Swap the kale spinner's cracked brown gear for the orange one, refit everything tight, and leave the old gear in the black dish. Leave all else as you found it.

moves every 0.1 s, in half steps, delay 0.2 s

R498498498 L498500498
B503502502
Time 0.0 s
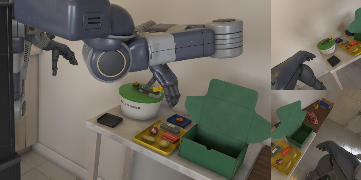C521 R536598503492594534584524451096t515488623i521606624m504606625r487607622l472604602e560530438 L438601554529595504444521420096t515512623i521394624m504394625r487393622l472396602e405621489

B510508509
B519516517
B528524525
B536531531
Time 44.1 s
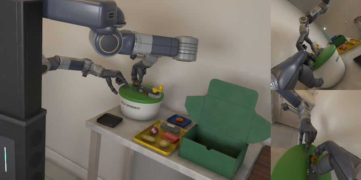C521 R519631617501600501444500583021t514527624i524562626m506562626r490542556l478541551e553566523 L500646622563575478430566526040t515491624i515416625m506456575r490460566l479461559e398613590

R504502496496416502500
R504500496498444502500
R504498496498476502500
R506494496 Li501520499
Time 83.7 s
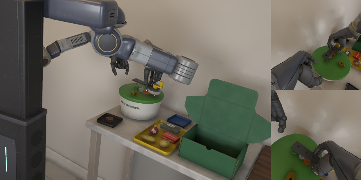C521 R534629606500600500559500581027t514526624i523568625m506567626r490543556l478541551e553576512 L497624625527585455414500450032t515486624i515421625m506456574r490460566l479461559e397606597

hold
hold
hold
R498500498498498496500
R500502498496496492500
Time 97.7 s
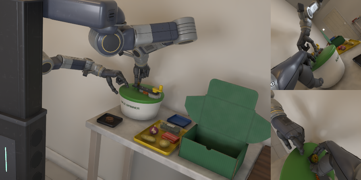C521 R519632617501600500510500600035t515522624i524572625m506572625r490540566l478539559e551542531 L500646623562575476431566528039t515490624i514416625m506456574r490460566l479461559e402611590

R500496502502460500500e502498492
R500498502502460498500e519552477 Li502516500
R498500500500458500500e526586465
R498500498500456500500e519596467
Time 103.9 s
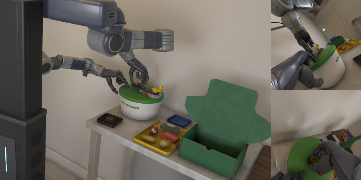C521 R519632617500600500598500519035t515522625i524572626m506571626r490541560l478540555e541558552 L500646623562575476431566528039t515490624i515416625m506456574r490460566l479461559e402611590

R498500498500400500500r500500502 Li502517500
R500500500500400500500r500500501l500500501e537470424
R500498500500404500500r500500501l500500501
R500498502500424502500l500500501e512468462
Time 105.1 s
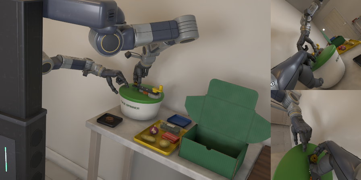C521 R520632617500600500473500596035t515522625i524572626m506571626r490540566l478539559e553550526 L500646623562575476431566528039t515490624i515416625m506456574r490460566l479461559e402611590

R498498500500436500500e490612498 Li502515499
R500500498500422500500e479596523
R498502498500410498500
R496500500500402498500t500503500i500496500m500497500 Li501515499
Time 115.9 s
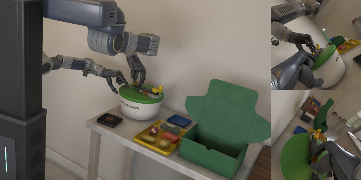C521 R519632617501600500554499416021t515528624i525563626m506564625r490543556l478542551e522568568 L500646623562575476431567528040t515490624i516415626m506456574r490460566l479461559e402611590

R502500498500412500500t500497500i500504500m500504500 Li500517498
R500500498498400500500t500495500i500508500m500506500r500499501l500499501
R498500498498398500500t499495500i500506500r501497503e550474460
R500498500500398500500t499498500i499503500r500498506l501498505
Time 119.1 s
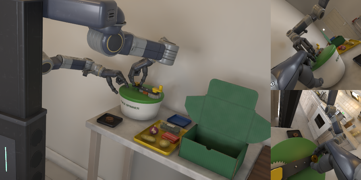C521 R519632617500600500401500487022t515529624i524565626m506565625r490540565l478539559e540571550 L500646623562575476431566528039t515490624i516416625m506456574r490460566l479461559e402611590

R500498498500506498500t501511497i499493498m500494498r500500497
R500498498500540498500r500500497l500500498
R500500498500578500500t501512497i499492498m500493498r500500497l500500498e545514422 Li500515499
R500500498502598500500t501514496m500492497r500500497l500500498
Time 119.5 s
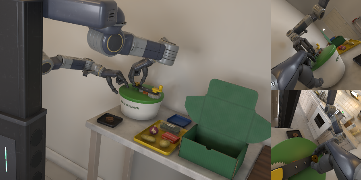C521 R519632617501600500400501499020t515530624i524564625m506565625r490540561l479540556e542572546 L500646623562575476431567528040t515490624i516415625m506456574r490460566l479461559e402611590

R500500498502602500500t502516495i498491497m500491496r500501497l500501498e540506406
R500500500502596500500t503517495i498490497l500501498
R500500500500590500500r500501498l500501498e525474439 Li502515499
R500498500500582500500r500501498l500501498
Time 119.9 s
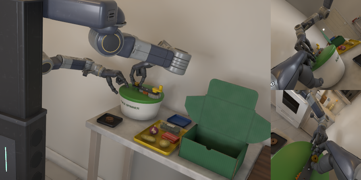C521 R519632617501600500425501566020t514530624i524564625m506565625r490541558l478541553e551573527 L500646623562575476431566528039t515490624i514416625m506456574r490460566l479461559e402611590

R502500500502572500500
R502500500502566500500e506470492
R500498498500562500500m499491497r499502500
R500500498500562500500
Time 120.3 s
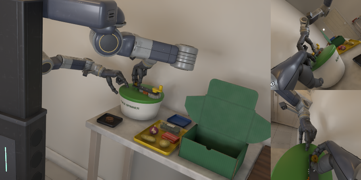C521 R519632617500600500471500596020t515530624i524564625m507565625r490542556l478542551e554565521 L500646623562575476431566528040t515490624i515415625m506456574r490460566l479461559e402611590

R500500500500564498500
R500500500500568498500t501514496i498491498m500493498r500500499
R502500500500582500500t501512497i499492498 Li501516499
R502500500500596500500t501511497i499493498m500494498e475532561
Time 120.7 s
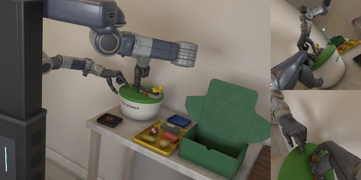C521 R519632617500600500519500598020t516530624i524564626m506565625r490543556l478542551e553566524 L500646623562575476431566528040t515490624i515415625m506456574r490460566l479461559e402611590

R502500500500602498500t501512496
R502500500500602498500t501512497e454528586 Li502516499
R502500500500602500500t501513496
R502500498500604500500t502514496e442522582
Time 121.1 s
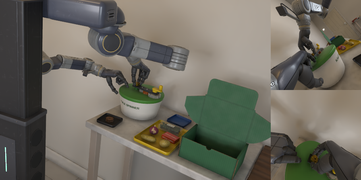C521 R519632617500600500580500560020t515529624i524563625m506564625r490543556l478542551e546573539 L500646623562575476431566528040t515490624i515415625m506456574r490460566l479461559e402611590

R502500496498604500500t504516495i498494498m500494497
R502500496498602500500t506518495i498493498m500493497e437516567
R502500496498602500500t507519494m500492497e443484566
R502500496498604500500t508519494e447466562
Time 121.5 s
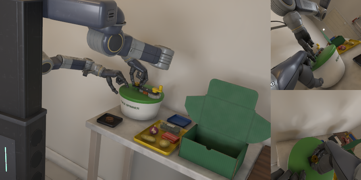C521 R519632618500600501599501487020t511529624i524562625m506564625r490543556l478542551e533578555 L500646623562575476431566528040t515490624i515415625m506456574r490460566l479461559e402611590

R502500498500604500500t510518495i498492498e450464556
R502500500500596500500t509514496i499494498m499496498e456462544
R502498500500564500500t503505499i500498499m500499499
R504498500502530500500t500499500i500501500m500502500e487486513
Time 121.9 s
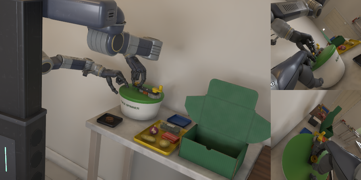C521 R519633617500600500563499422018t509529624i524563625m506562624r490543556l478542551e523570566 L500646623562575476431566528040t515490624i515415625m506456574r490460566l479461559e402611590

R504498500502510500500t501497500i500502500m500503500
Rt502496500i500503500m500504500
Rt502496500i500504500m500505500
Rt505495501i499506500m500505501r500498504l501498504
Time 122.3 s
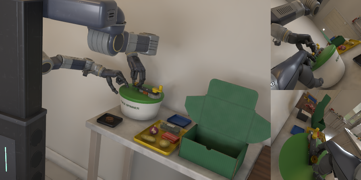C521 R519632617501600500552500414025t508526623i525565625m506565624r490543556l478542551e522569568 L500646623562575476431566528039t515490624i515416625m506456574r490460566l479461559e402611590

Rt505497501m500504501r500499503l500499503
Rt504499501r500498506l501498505
R498502498r500499504l500500503 Li501517499
Rt501501500l500500503
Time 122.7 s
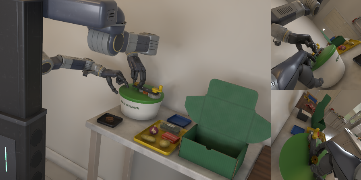C521 R520632617501600500552500415035t513521624i524571625m506571625r490541560l478540555e522568568 L500646623562575476431566528039t515490624i515416625m506456574r490460566l479461559e402611590

R498502500r500500502l500500502
Rt501500500r500500502
Rr500500502l501500501
Rr500500502l501500501
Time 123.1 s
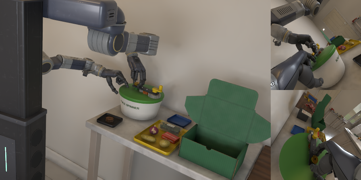C521 R519633617501600500552500415034t514522625i524572625m506571625r490540564l478540558e522569568 L500646623562575476431566528039t515490624i515416625m506456574r490460566l479461559e402611590

R498500498t500492500i500509500m500509500r500500502 L496506496
R498498498i500510500l500499501 L496488496
R500486498i500510500e502482502 L490470500
R500468496t500493500i500514500m500508500e504460506 L482456505i501510499
R500448492502496500500m500505500e512448501 L467446513i500497501
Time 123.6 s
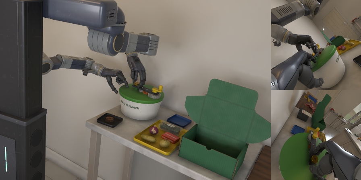C521 R519632617500600500552500415047t515516625i523577625m506579625r490540566l479539559e522567568 L500644623561576476430565528034t515490624i516426625m506456574r490460566l479461559e400612590

R499436486502488498500i500502500e520444489 L449444522i499487501
R501436476504476496500i500497500e529432481 L443450524i499486501e484498511
R501442468508460492500e535418467 L451460520e477492513
R504448462510450490500i500498500e536408459 L467474513i500496500e481490515
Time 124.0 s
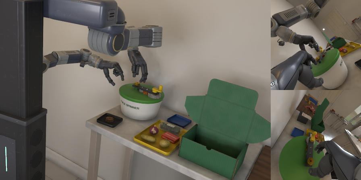C521 R520621616502600502558500418061t515510625i524587625m506584625r490540566l478539559e527554565 L491633627560576477429565528036t515490624i515422626m507456574r490460566l479461559e394612591

R506452458508448490500e526406455
R506458460506456492500e518420457 L496496498
R503468468506468494500e514448465
R501482482504480496500e509474478
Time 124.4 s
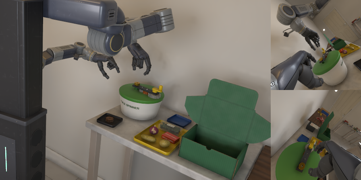C521 R521610608507599510583500444060t515510625i523585625m506584625r490540566l478539559e534534555 L486628630560576476429565528039t515491624i515416626m507456574r490460566l479461559e391612592

R498492494
hold
hold
hold
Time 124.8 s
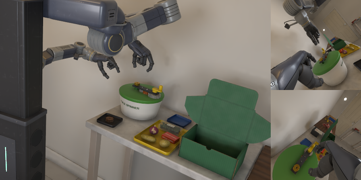C521 R522606605507599514589500455060t515510625i523584625m506584625r490540566l478539559e535530552 L486628630560576476429565528039t515491624i515416626m507456574r490460566l479461559e391612592

hold
hold
R498498496 L500500496
hold
hold
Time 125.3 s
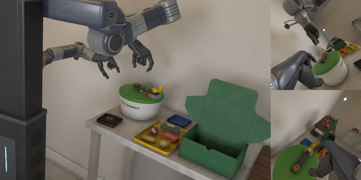C521 R521606605507599514589500455060t515510625i523584625m506584625r490540566l478539559e535530552 L486628630560576476429565528039t515491624i515416626m507456574r490460566l479461559e391612592

hold
hold
hold
hold
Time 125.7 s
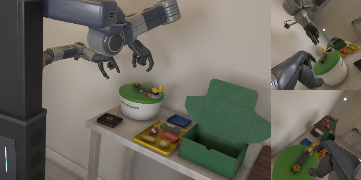C521 R521606605507599514589500455060t515510625i523584625m506584625r490540566l478539559e535530552 L486628630560576476429565528039t515491624i515416626m507456574r490460566l479461559e391612592

hold
hold
hold
hold
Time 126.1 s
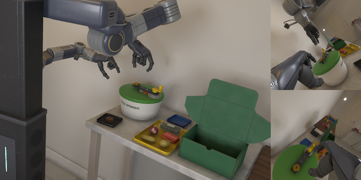C521 R521606605507599514589500455060t515510625i523584625m506584625r490540566l478539559e535530552 L486628630560576476429565528039t515491624i515416626m507456574r490460566l479461559e391612592

done
